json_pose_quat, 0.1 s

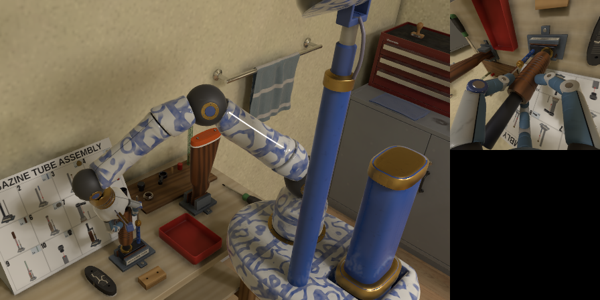R 411 327 177, 25 -52 -82, 61 74 -28, 40, tips 0 -28 146, 23 14 146, -26 14 147. Base. Camera -487 926 1095, 56 -62 -54, -71 -70 7
{"arm": {"position": [0.411, 0.327, 0.177], "rotation": [0.207, 0.285, 0.909, -0.221], "gripper": 0.040, "thumb": [0.000, -0.028, 0.146], "index": [0.023, 0.014, 0.146], "middle": [-0.026, 0.014, 0.147]}, "base": [0.000, 0.000, 0.000]}

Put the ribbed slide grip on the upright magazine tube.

{"arm": {"position": [0.411, 0.327, 0.162], "rotation": [0.210, 0.285, 0.908, -0.223], "gripper": 0.025, "thumb": [0.000, -0.023, 0.145], "index": [0.017, 0.010, 0.144], "middle": [-0.016, 0.009, 0.144]}}
